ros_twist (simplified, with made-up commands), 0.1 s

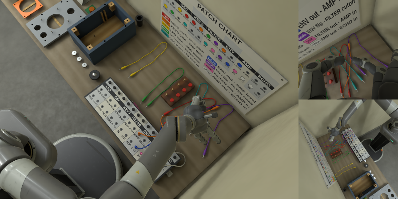R 675 -400 143, 66 -12 -74, -52 -78 -33, 18, tips 0 -22 157, 30 125 157, 0 20 160, -30 124 157. Base. Camera 311 -425 1184, 23 22 -95, 66 -75 -2

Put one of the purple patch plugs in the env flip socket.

twist: {linear: {x: -0.002, y: 0.003, z: 0.007}, angular: {x: -0.17, y: 0.11, z: 0.52}}
gripper: {position: 0.018}
thumb: {thumb_x: 0.000, thumb_y: 0.000, thumb_z: 0.000}
index: {index_x: 0.000, index_y: 0.000, index_z: 0.000}
middle: {middle_x: 0.000, middle_y: 0.000, middle_z: 0.000}
ring: {ring_x: 0.000, ring_y: 0.000, ring_z: 0.000}
cmd_vel: {linear: {x: 0.000, y: 0.000}, angular: {z: 0.00}}
